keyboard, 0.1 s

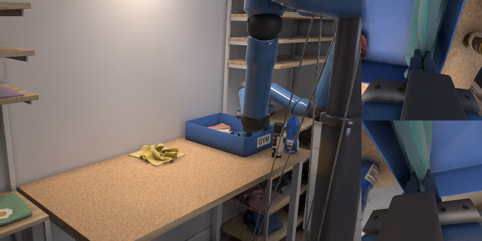R 434 514 1831, 12 98 17, -71 -3 70, 15. L 333 514 1727, 12 98 17, 71 3 -70, 8. Base. Camera 615, 0 26 97, 100 -1 0

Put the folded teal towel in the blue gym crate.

R> a5 f6 w5 k1 l1 x4 L> a6 f6 w5 k1 l1 x2
